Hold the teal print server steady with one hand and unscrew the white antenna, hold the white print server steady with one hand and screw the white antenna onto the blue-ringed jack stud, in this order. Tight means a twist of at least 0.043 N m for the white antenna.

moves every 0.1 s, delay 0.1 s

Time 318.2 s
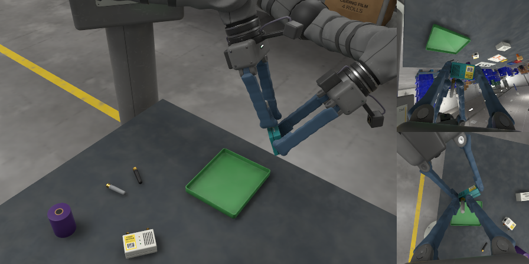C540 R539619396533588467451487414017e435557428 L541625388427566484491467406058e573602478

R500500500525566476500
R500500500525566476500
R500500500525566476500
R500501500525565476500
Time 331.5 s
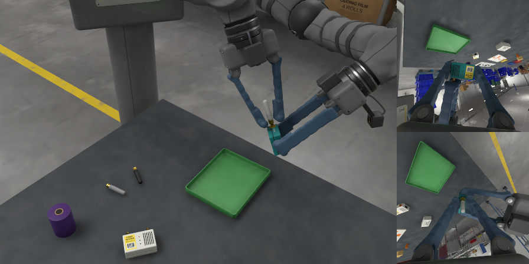C540 R539619396534588467594469514017e435549431 L541625388427566484491467406058e573602478

R500501500525566476500
R500500500525566475500
R500500500525565475500
R500500500525565475500
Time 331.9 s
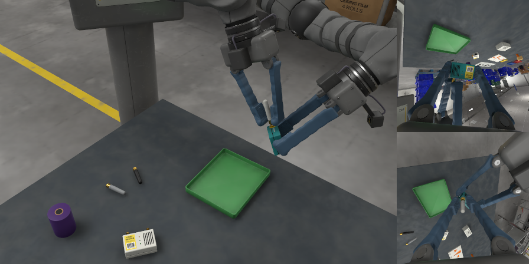C540 R539619396533588467563453438017e435551430 L541625388427566484491467406058e573602478

R500500500525565476500
R500500500525566476500
R500500500525566476500
R500501500525566475500
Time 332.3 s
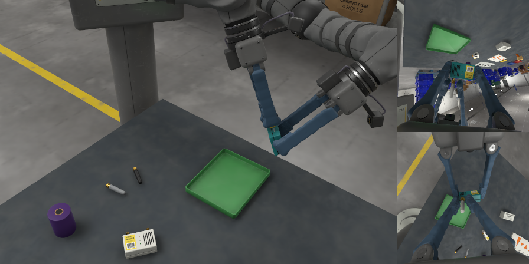C540 R539619396534588467489469406017e435554429 L541625388427566484491467406058e573602478

R500500500525565475500
R500500500525565475500e498516496
R500500500525565476500e499517496
R500500500525565476500
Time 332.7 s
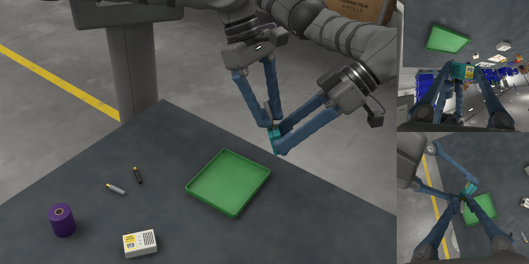C540 R539619396534588467422507438017e434558428 L541625388427566484491467406058e573602478

R500500500525566476500
R500500500525566476500
R500500500525566476500
R500501500525565476500
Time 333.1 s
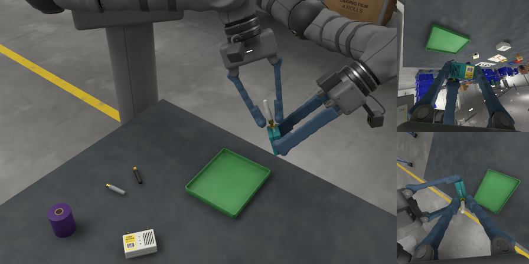C540 R539619396534588467409540513017e434563427 L541625388427566484491467406058e573602478

R500501500525565475500
R500501500525565475500
R500500500525566476500
R500500500524562477483
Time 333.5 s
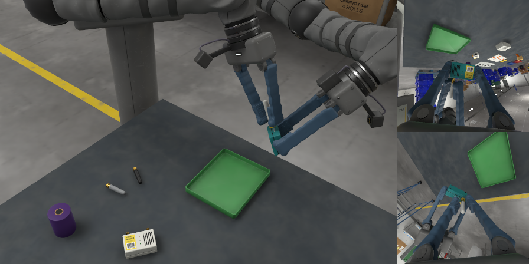C540 R539619396534588467459545579017e434569426 L541625388427566484491467406058e573602478

R500500500518546483500
R500500500510526490500
hold
hold
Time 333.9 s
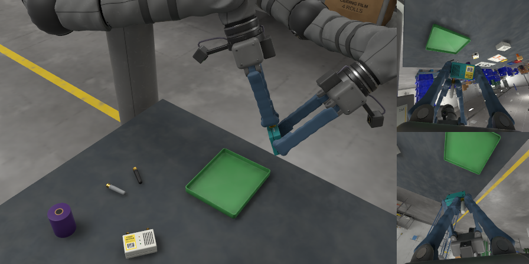C540 R539619396534588467519528594008e435574426 L541625388427566484491467406058e573602478

hold
hold
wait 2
R500499500492479508500
R500499500483457516500
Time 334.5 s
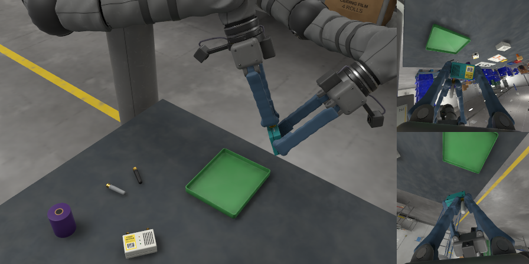C540 R539619396534588467521527594008e435574426 L541625388427566484491467406058e573602478

R500498501477439522500
R499498501474434524500
R499497501474433525500
R499497501474433525500
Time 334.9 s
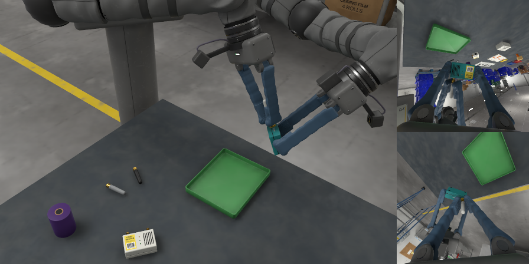C540 R539619396534588467453546575008e434569426 L541624388426566484491467406058e573602478

R499498501474433525500
R499498501474433525500
R499498501474433525500
R500498501474433525500
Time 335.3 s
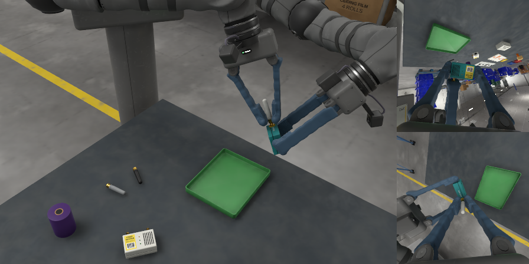C540 R539618396534588467407537504008e434563427 L541624389426566484491467406058e573602478

R500498501474433525500
R499498501474432525500
R499498501474432525500
R499498501474432525500
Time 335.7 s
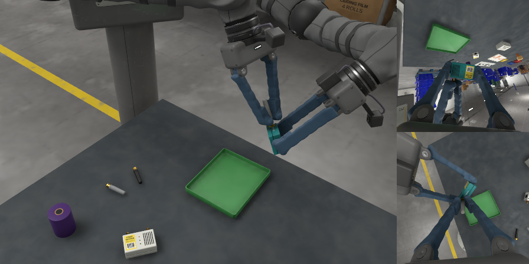C540 R539618396534588467429501430008e434558428 L541624388426566484491467406058e573602478

R499499501474433525500
R499499501474433525500
R499498501474433525500
R499498501474433525500
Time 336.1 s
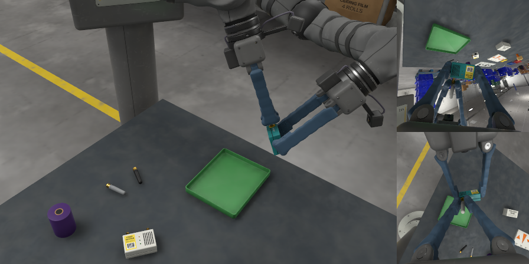C540 R539618396534588467502464407008e435553429 L541625388427566484491467406058e573602478

R500500500474433525500
R500500500475433525500
R500500500474433525500
R500499500474432525500
